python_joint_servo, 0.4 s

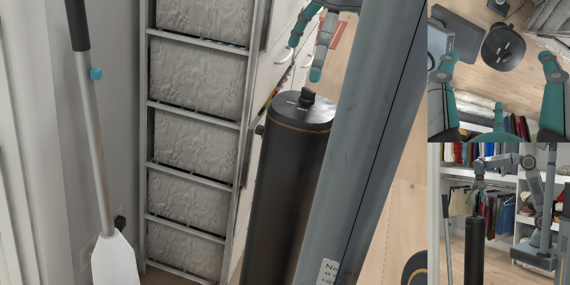R joints -34 13 89 -28 93 10, 422 246 1003, 0 0 -100, 100 -6 0, 142, tips 0 -82 147, 71 41 147, -71 41 147. Torso joints 346. Camera -380 174 1313, 80 26 -54, 36 -93 8
arm.servo_j([-0.595, 0.224, 1.561, -0.482, 1.620, 0.168])
arm.gripper.move(0.142)
arm.move_thumb(0.000, -0.082, 0.147)
arm.move_index(0.071, 0.041, 0.147)
arm.move_middle(-0.071, 0.041, 0.147)
torso.move(0.346)

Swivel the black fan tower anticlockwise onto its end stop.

arm.servo_j([-0.619, 0.269, 1.630, -0.425, 1.473, 0.241])
